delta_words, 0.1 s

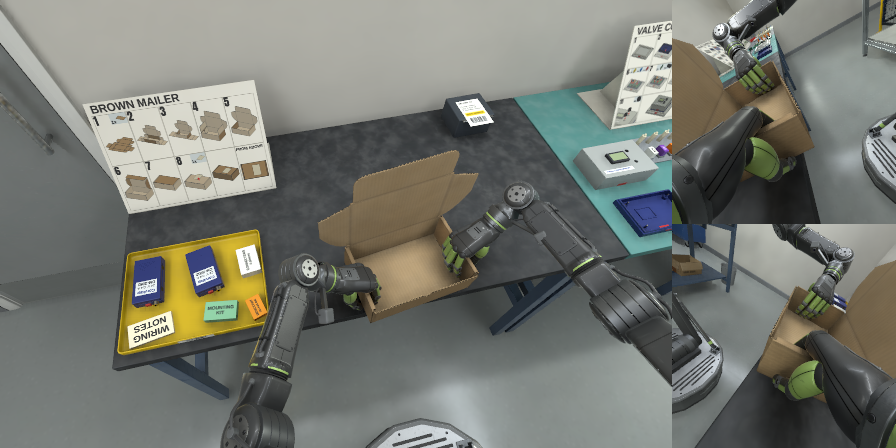R 302 827 395, -8 96 -27, -93 -17 -32, 5, tips 17 36 124, 21 55 125, 4 56 125, -13 55 122, -28 62 109. L 66 829 313, 23 96 -13, -92 18 -35, 12, tips 14 -27 124, 21 -55 125, 4 -54 125, -12 -53 121, -28 -54 109. Base. Camera 848, -1 84 54, 100 1 0

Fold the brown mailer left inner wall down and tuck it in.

R left 17 down 8 tipnear 3 cw 4 tipright 1 close 5t499516494i500493498m500498499r500497499l501500500 L left 21 down 8 away 9 tipnear 3 cw 1 tipright 1 close 12t501491500i501498501m500499501r500499501l500499500 B500500500
